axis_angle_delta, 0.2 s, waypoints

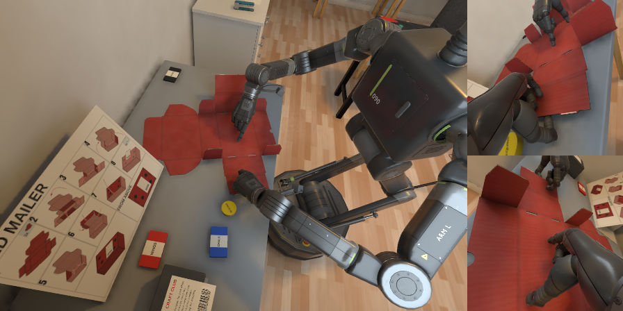R 416 -199 772, 0 -1 -100, 53 85 0, 74, tips 15 -14 121, 15 108 123, 6 44 74, -10 40 66, -21 39 59. L 467 64 761, 6 -18 -98, -30 93 -19, 25, tips 16 -19 106, 16 -75 108, 6 -43 75, -10 -40 66, -21 -39 60. Base. Camera 651 392 1503, -19 -53 -83, -98 18 10

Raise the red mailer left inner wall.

right position: -0.2 0.1 -1.1; rotation: 0.39 0.21 0.90 1.2; gripper: 5.9; thumb: 0.0 0.6 0.1; index: 0.1 0.1 -0.1; middle: 0.0 0.0 0.0; ring: 0.0 0.0 0.0; little: 0.0 0.0 -0.1
left position: 0.0 -0.8 0.0; rotation: 0.16 0.97 -0.19 0.2; gripper: 2.3; thumb: 0.0 -0.2 0.1; index: 0.0 0.3 0.0; middle: 0.0 -0.1 0.0; ring: 0.0 0.0 -0.1; little: 0.0 0.0 0.0
base: 0.0 0.0 0.0
